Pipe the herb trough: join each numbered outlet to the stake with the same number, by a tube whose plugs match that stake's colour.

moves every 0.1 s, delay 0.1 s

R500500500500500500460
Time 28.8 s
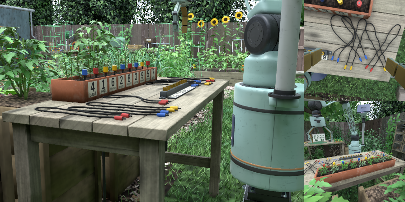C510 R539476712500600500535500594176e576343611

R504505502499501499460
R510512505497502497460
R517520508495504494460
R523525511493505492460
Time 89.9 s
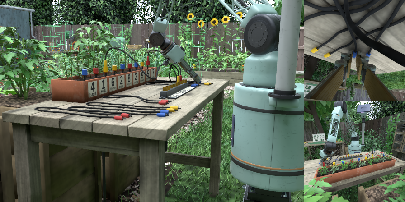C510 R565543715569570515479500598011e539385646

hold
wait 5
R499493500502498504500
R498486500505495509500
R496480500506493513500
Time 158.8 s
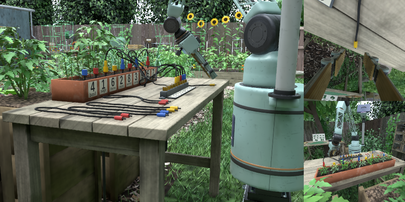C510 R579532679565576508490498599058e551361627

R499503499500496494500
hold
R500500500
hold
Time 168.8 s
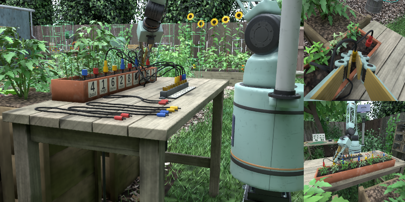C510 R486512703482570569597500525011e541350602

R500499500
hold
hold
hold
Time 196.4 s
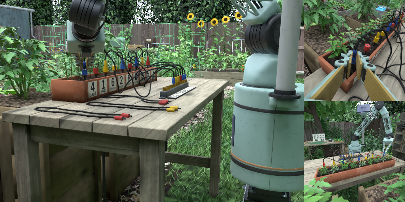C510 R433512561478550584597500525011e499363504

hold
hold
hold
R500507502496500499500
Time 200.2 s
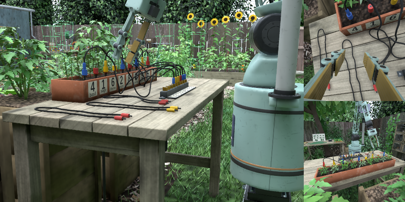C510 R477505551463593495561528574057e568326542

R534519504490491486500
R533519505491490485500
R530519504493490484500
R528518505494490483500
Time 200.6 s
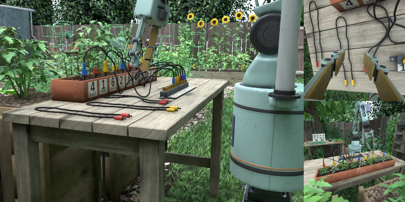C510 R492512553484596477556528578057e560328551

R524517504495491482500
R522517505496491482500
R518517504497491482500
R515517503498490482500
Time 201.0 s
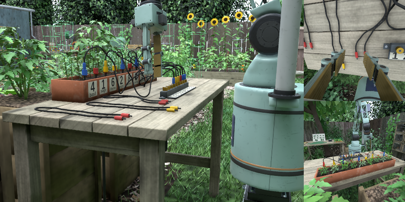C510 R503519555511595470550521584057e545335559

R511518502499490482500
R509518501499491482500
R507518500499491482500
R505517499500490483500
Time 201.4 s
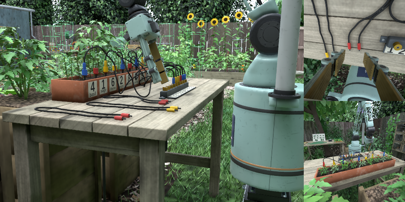C510 R507525555536588471543512589057e529342562

R503516498500490483500
R502516498500491484500
R501514498500492486500
R501510498500493489500
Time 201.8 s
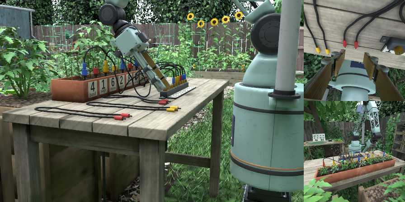C510 R509532555563575478531502595057e501361561

R501507499500496493500
hold
hold
R499499499500500501500
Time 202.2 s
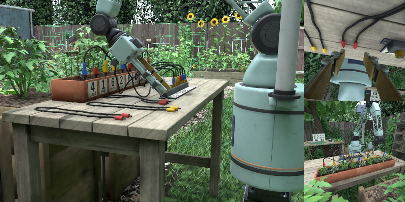C510 R509534555568570481527500596057e496365560

R499500500500500500469
R500506500500499500500
R501513500
R501516499
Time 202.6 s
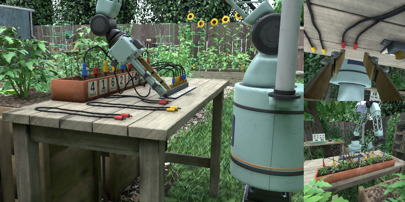C510 R509536555569570481526500596056e493367560

R500516500
R500513500
R500509500
R500504500
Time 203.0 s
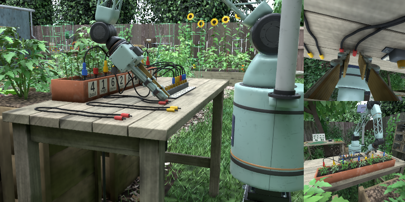C510 R509542555569570481526500596026e490371561

hold
R500501500
R500501500500499501490
R500501500500499501490
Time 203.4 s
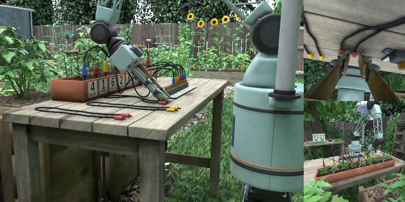C510 R509542555569570481526500596026e489371561

R500501500500500500474
hold
hold
hold
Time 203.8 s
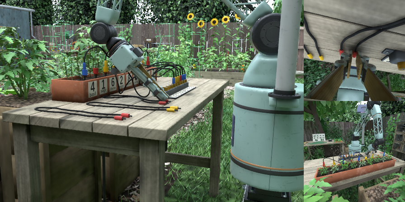C510 R509542555568570481526500597011e489371561

hold
hold
R500495500501504504500
R500490501501509507500
R500485501501512511500
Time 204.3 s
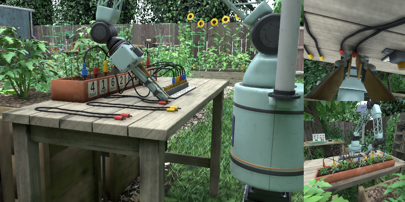C510 R509542554567572481528500596011e491370562

R499482502501514512500
R500478502501514513500
R498477503501514514500
R497475504502514513500
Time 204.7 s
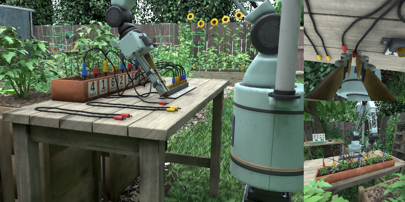C510 R509533555545584470548506588011e516351566

R497475506502513513500
R496474507502512513500
R494474509502513513500
R493474510502513513500
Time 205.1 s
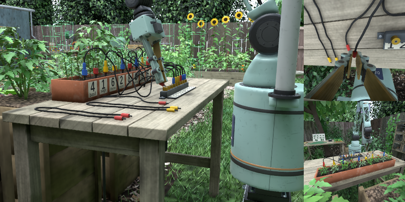C510 R507522558520592466563515577011e541337564

R492474512502512513500
R490475514503512514500
R489476516503513514500
R488477518503514513500
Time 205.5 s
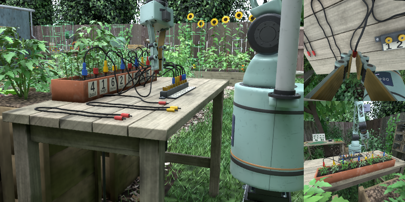C510 R504512563498594467571525566011e558330561

R487479520504514512500
R484481522505514512500
R483483524505514512500
R482486527506515511500
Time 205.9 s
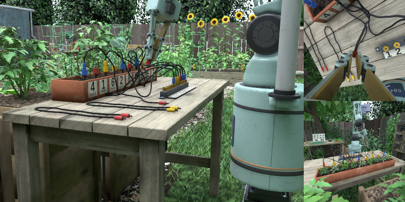C510 R498502571474593475578536552011e574326555

R482489530506516509500
R482492531507517507500
R482494532508518506500
R485496530509518505500
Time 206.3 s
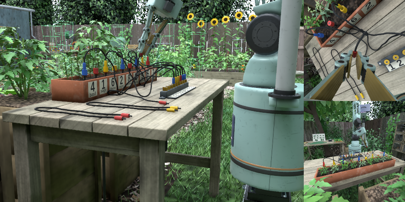C510 R489497586456590492583544534011e580324552

R489497529509518503500
R494498526509518500500
R498499523510518497500
R503499518511517496500
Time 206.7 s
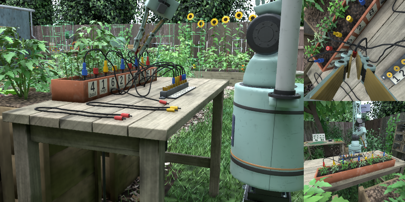C510 R485497597454588511588544518011e579324551

R508499514511516495500
R513499509510515493500
R518502504509515491500
R523503499509516490500
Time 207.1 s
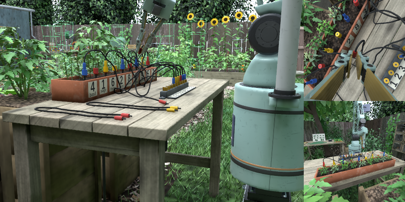C510 R490496604468588536594535499011e576324546

R525504496508515490500
R528507493507515489500
R530510493507515488500
R530515493506515487500
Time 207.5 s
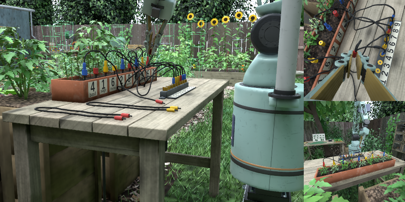C510 R502498602490585551595523481011e568326543

R528521493506515487500
R524527494505514488500
R520531495505512488500
R516533497505511489500
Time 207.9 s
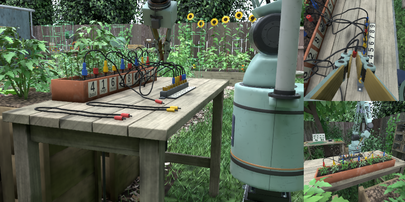C510 R512506600512581558593511465011e552330543

R510535498505510490500
R506533499504508493500
R503530500503506495500
R501521500502504497500
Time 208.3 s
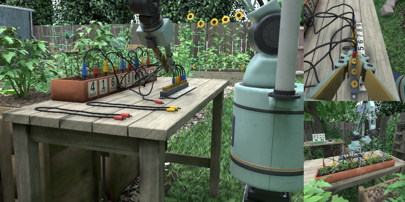C510 R518522599533572561587501451011e515348545

R499510501
R500502500
hold
R500500500500500500500
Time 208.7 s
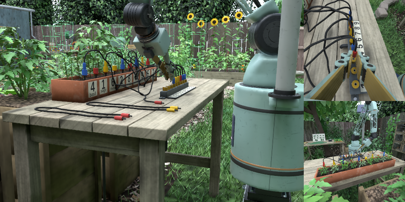C510 R518526599536571561586500449011e511351545

hold
hold
hold
hold
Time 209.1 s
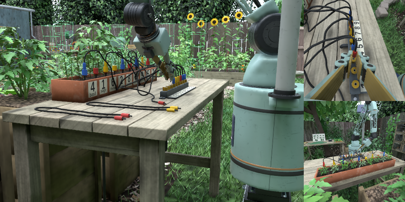C510 R518526599536571561586500449011e511351545

R500503500
R500507500
R500508500
R500507500
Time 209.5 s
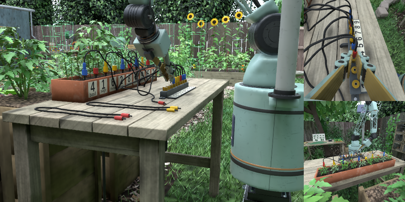C510 R518528599537570561586500449011e508353545

R500506500
R500505500499500501500
hold
R500503501
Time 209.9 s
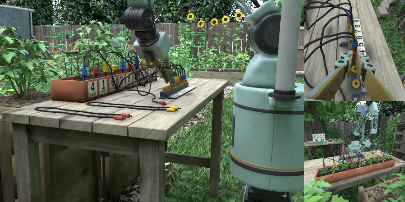C510 R518530599536570561586500449011e507354545

hold
hold
R500507500
R500511500
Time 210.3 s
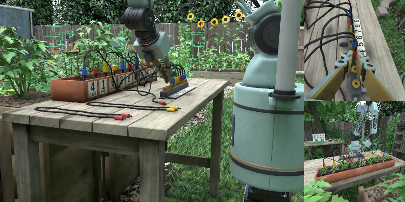C510 R518530599536571561586500449011e507354546

R501514501498500501500
R501516502
R501514502
hold
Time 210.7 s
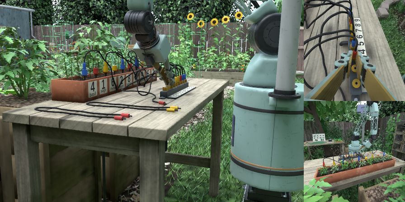C510 R518532599536569562586500449011e504356545

hold
R500506501
R500502500497500501500
R500500500
hold
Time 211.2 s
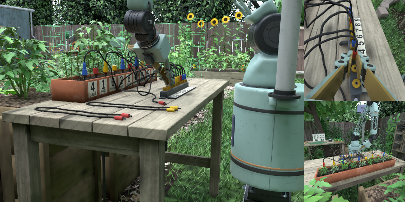C510 R518532599536571561586500449011e505355546

R499499500500501500500
hold
hold
hold
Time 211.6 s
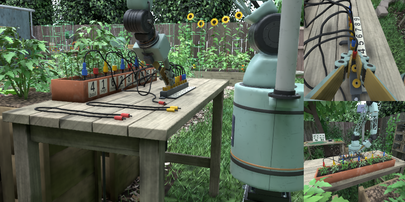C510 R518532599537571560585499448011e505355546

R500499499500499501516
hold
hold
hold
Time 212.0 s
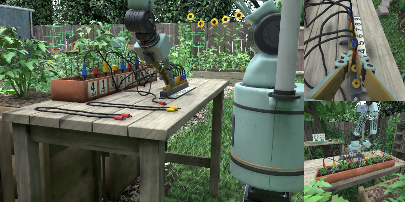C510 R518532599536571561586500449013e506355546

hold
hold
R499498498
R496493494
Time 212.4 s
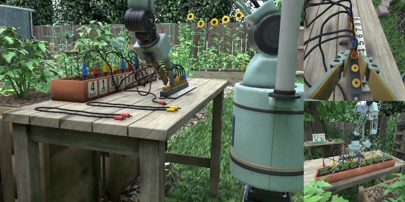C510 R518531599536571560586500449027e506355546

R492486488
R489479482
R487474479499498501500
R486472480497495503500
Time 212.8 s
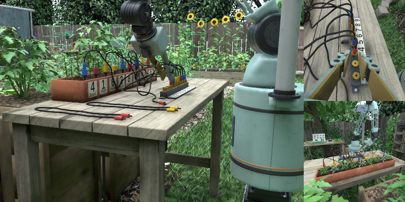C510 R513523592534572561587501450027e515348539

R485474482495491506531
R482478484493488508500
R478483485492486509500
R475488487492485510500
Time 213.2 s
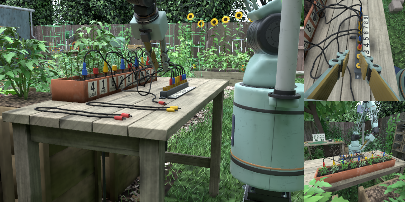C510 R505513584516580558593507465046e536336535

R473493488491486510500
R471496490491486510500
R468499492490485510500
R468501493490485510500
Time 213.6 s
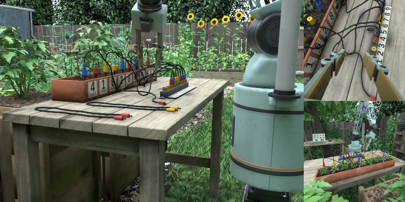C510 R493511579493587549597516484058e550331536

R469502494489486510500
R470503493489485509500
R474501492488485508500
R479501491488485508500
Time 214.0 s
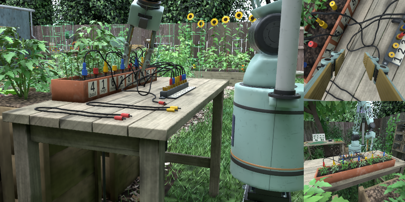C510 R481512577477591534597525499058e553330540

R486499490487485507500
R492500486486485505500
R497499485487485504500
R503500484488484502500
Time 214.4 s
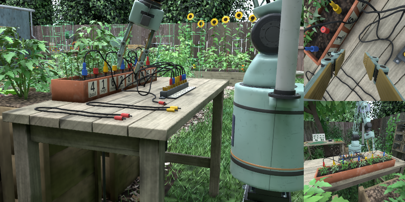C510 R476512570464593508592534516058e558329548

R510501483488484500500
R517502483489484498500
R522504482490483497500
R525505482491483495500
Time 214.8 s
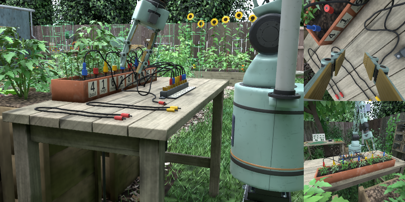C510 R481512564465593488588537531058e559329553

R526507483491483493500
R527508483492483491500
R525509485493484489500
R523509485494484488500
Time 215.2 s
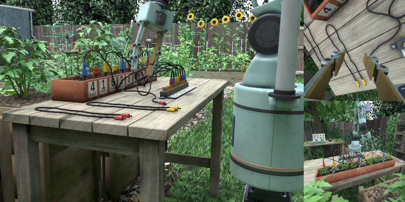C510 R492515557479593471581533548058e557330558

R521510487495484488500
R518511488496484488500
R515512489497485487500
R513512490497485486500
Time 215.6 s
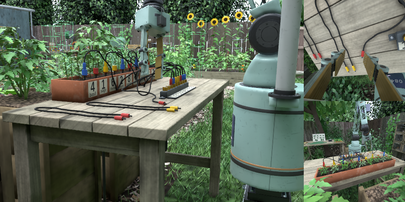C510 R501520550506593463571522566058e543335561

R510512491497485486500
R508513492498485487500
R506513493498486487500
R505513494498486487500
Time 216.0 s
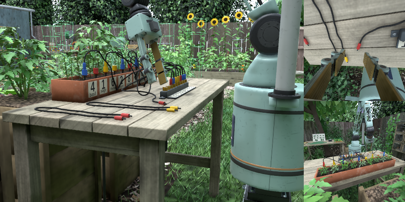C510 R504524547529589464560513579058e530341561

R503513496499486487500
R502513497499485488500
R501512498499485488500
R502512498499485488500
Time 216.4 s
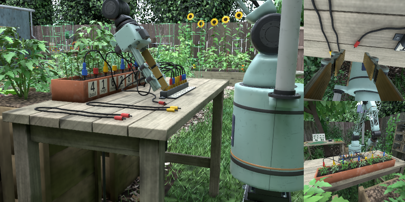C510 R506530546555579473540504592058e506356557

R502510498500487490500
R501508499500489492500
R501505499500493495500
R500503499500497498500
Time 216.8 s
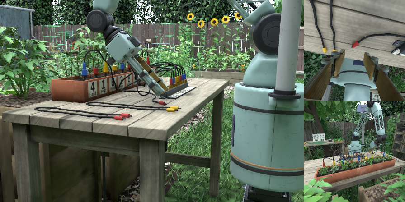C510 R506534545568571482525500597058e496364553

hold
hold
hold
R500503501500508500469
R500506502500516500500
